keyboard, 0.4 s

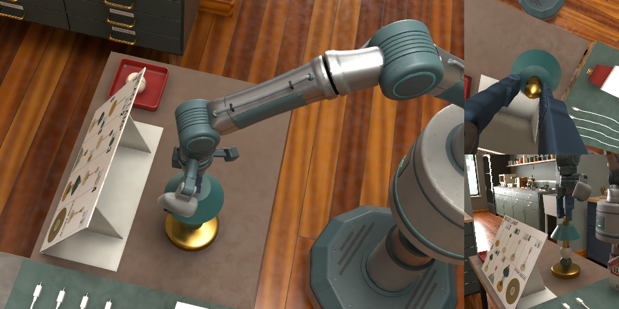R 20 1211 580, 0 100 0, -14 0 -99, 37. Base. Camera 2241, 7 88 48, 100 -8 0

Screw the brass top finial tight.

> d13 f1 w5 q50
